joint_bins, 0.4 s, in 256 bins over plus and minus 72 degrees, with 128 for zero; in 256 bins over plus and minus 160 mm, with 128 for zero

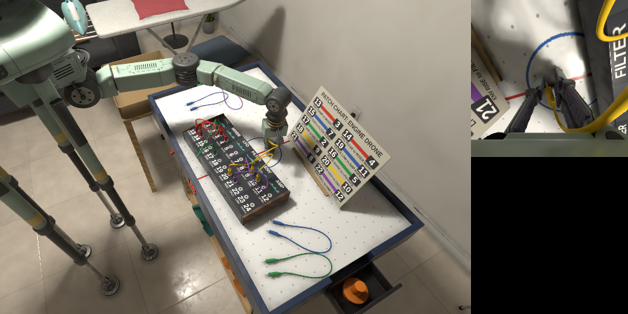R joints 26 89 88 58 92 91 47, 613 -541 779, 0 0 -100, -76 65 0, 18. Torso joints 610. Base. Camera -47 -921 1660, 48 41 -78, 65 -76 0

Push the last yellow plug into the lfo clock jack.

128 129 127 128 127 129 128 55 128 128 128 128
